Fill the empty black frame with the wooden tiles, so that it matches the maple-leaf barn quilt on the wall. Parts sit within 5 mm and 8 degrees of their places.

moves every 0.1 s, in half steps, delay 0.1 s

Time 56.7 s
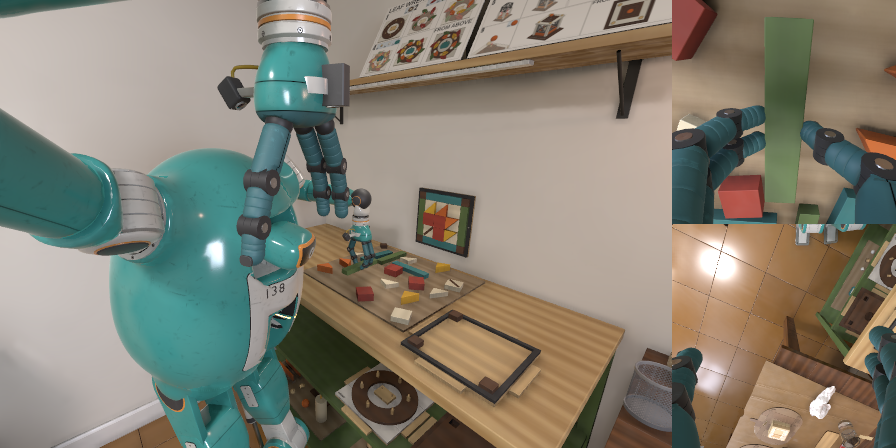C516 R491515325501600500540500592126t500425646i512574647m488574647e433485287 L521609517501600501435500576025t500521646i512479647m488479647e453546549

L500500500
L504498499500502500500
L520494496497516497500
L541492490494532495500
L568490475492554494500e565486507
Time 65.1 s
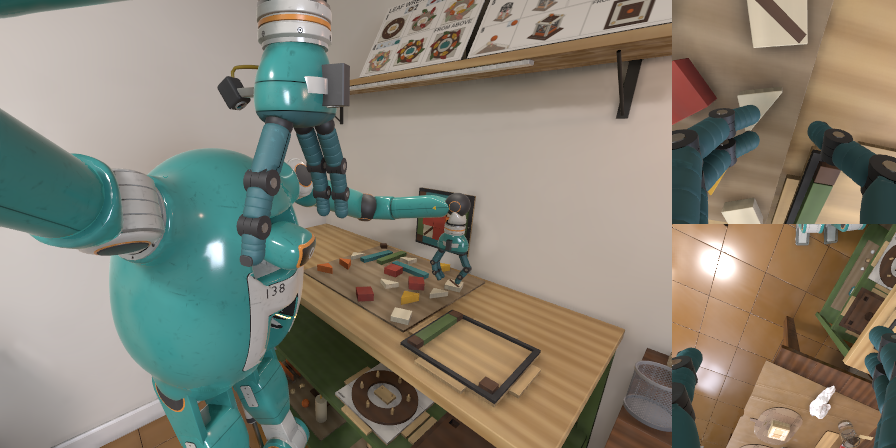C516 R491515325500600500540500592126t500425646i512574647m488574647e434485287 L590606485500600500576500436037t500528646i512473647m488473647e524559518

L494498521502496499500
L487498546504492499500
L477498576504486501500
L471498601504482501500e451482553
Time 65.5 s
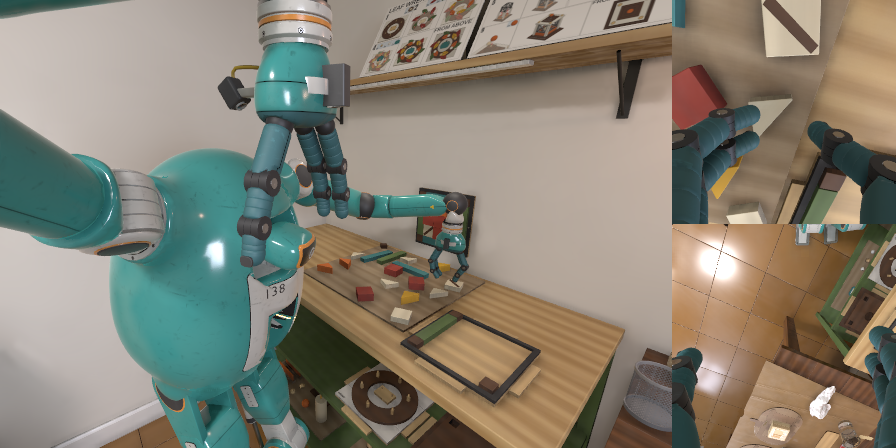C516 R491515325501600500540500592126t500425646i512574647m488574647e433485287 L588605492500600502579501439037t500528646i512473647m488473647e520557524

L464500616506478500500e444480555
L462500623508478500500e439476554
L462500623508478498500
L462504623508478498500
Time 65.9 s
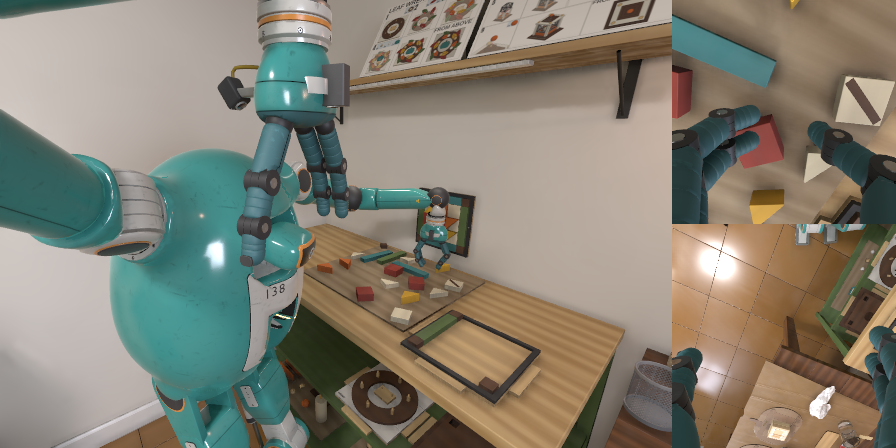C516 R491515325501600500540500592126t500425646i512574647m488574647e434485287 L581605514500600506587503450037t500528646i512473647m488473647e510553533

L462504623508478498500
L462506623508478500500e454482527
L462506623508478498500e458490521
L461506623508478498500e460490519
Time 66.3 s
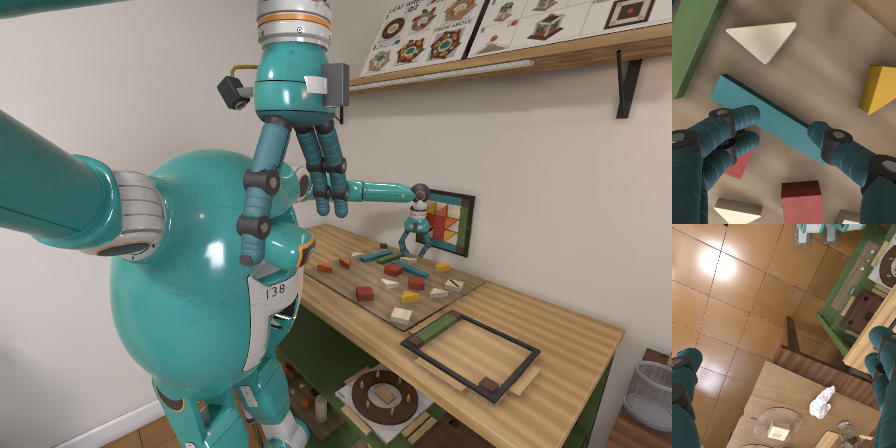C516 R491515325501600500540500592126t500425646i512574647m488574647e434485287 L573606541500599511594504466037t500528646i512473647m488473647e498548541

L461508623510478497500e471490515
L462508623510478497500e474492510
L462508623510478497500e485494507
L463512616510480497500e492500502
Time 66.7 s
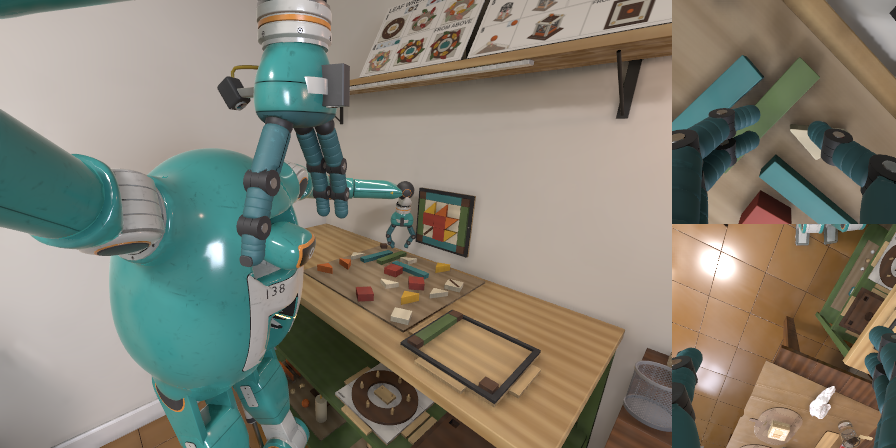C516 R491515325501600500540500592126t500425646i512574647m488574647e433485287 L565607568500599516598503482037t500528646i512473647m488473647e491546545

L469510602507482496500
L475510581505486496500
L484506555506490498500
L492504534504494499500
